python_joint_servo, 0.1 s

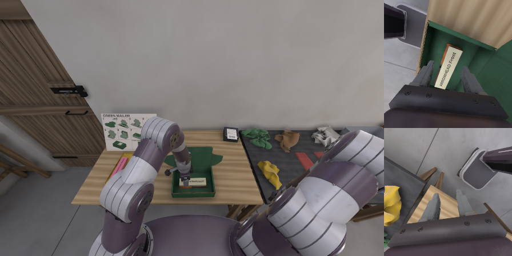R joints 56 12 31 130 0 7 -101, 193 -383 149, -1 1 -100, -71 70 1, 40. L joints -26 35 20 110 1 15 -55, 371 33 108, 0 0 -100, 99 17 0, 66. Torso joints 767. Base. Camera 24 -5 848, 73 -1 -69, -1 -100 0
right.servo_j([0.969, 0.217, 0.539, 2.264, 0.003, 0.131, -1.762])
right.gripper.move(0.040)
left.servo_j([-0.458, 0.612, 0.342, 1.923, 0.016, 0.260, -0.961])
left.gripper.move(0.066)
torso.move(0.767)
base.move(0.000, 0.000, 0.000)

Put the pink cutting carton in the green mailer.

right.servo_j([0.969, 0.196, 0.590, 2.231, 0.001, 0.133, -1.760])
left.servo_j([-0.273, 0.596, 0.337, 2.036, 0.014, 0.169, -0.865])
torso.move(0.771)
